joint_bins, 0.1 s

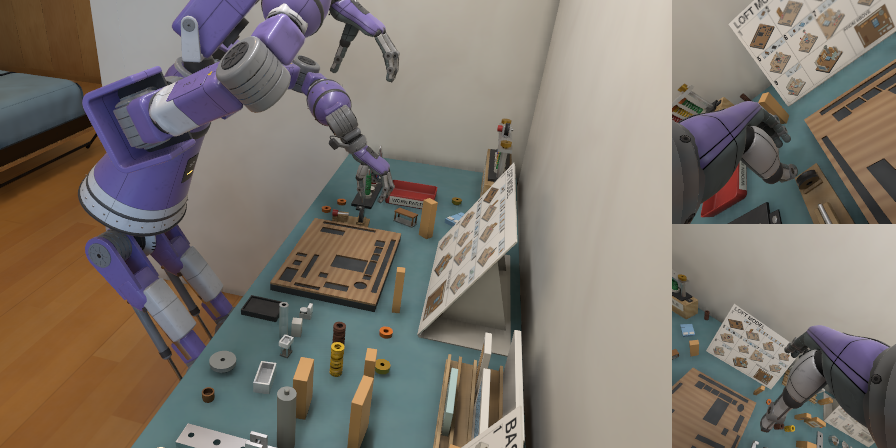R joints 140 20 -61 95 79 -115 69, 462 -26 1304, 0 0 -100, 100 0 0, 96, tips 15 -12 123, 21 106 124, 4 106 125, -13 107 122. L joints 92 75 -85 128 40 -60 66, 454 259 900, 0 0 -100, -100 0 0, 36, tips 15 -21 124, 24 -72 126, 7 -72 125, -10 -40 66. Torso joints 433. Base. Camera 697 -1124 1552, -21 86 -47, 96 27 6

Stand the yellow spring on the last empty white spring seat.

128 128 128 129 128 128 128 255 128 128 128 128 128 128 128 128 128 128 128 128 128 128 128 129 128 128 128 96 128 128 128 128 128 128 128 128 128 128 128 128 128 126 115 128
